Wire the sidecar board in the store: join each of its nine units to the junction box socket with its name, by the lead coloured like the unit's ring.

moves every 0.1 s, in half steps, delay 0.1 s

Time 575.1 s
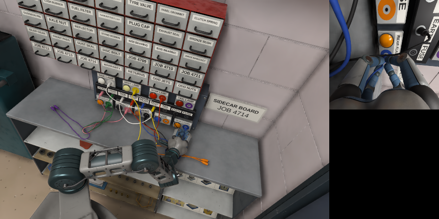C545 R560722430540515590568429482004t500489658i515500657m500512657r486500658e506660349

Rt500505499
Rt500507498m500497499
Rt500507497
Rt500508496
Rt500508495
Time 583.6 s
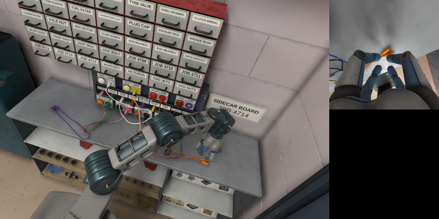C545 R586716396499600500500500400034t500473658i522500657m500526657r477500657e522638365

hold
R511508501500504500500t500506500i537500507m500495500r463500507
R521518503500506500500i602500481r398500481
R530524503500508500500t500506500m500495500
R532526503500510498500t500501500m500499500
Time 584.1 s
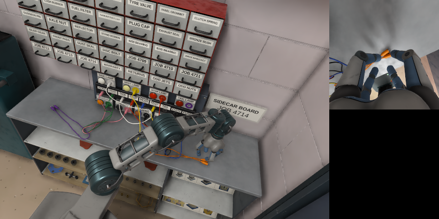C545 R588718397499600500498500400027t500478658i555500665m500523657r444500665e524641365

R534528504500510498500t500506497i523500484m500491496r477500484
R532528504502508500500t500501500i508500493m500497500r492500493
R528526503502508500500t500506498i501500499m500493497r499500499
R519524503t500508496i494500505m500488494r506500505
R509522504500504498500t500499501i501500499m500502502r499500499
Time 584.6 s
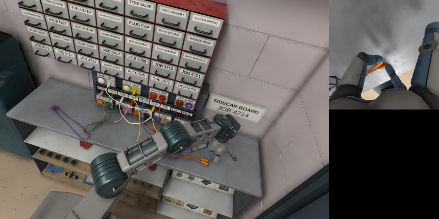C545 R596725398500600500489500401016t500482657i623500639m500517656r377500639e533649365

R504520499500504498500m500505503
R498518499500504500500
R495516497
R488510495t500499500
R484502492
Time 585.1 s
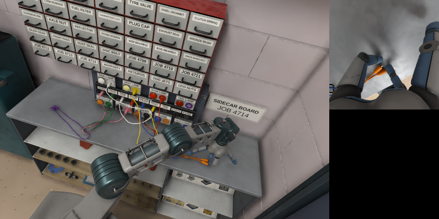C545 R597731398500600500486500401017t500482658i623500639m500518657r376500638e534652365

R482498492
R483500496
R480500501
R480500503
R480500503
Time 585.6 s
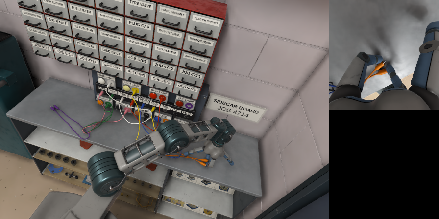C545 R592731396500600500486500401018t500481657i624500638m500519657r376500638e529648365

R481500505
R489504505
R495510503
hold
hold
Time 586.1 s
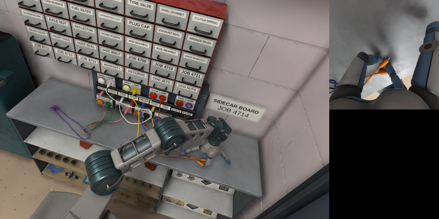C545 R588731397500600500486500401018t500482657i624500638m500519657r376500638e526646366

Rt500504500m500496500
hold
R500510498t500504500
Rt500504500m500496500
Rt500500501m500499500
